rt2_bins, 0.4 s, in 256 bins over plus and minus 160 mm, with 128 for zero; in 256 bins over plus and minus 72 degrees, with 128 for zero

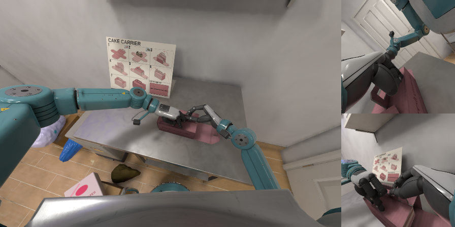R 432 -94 118, 19 86 -48, 97 -8 24, 0, tips 22 38 125, 23 52 123, 6 48 119. L 398 -53 91, -15 -49 -86, 24 83 -51, 0, tips 21 -44 80, 17 -48 125, 6 -44 75. Base. Head -2 54. Camera 144 -2 543, 58 -2 -81, -3 -100 0

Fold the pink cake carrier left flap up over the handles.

0 128 128 128 128 128 128 255 121 129 128 128 128 127 131 146 136 128 128 128 128 128 128 255 128 128 128 128 129 127 128 128 128 128 128 128 128 128
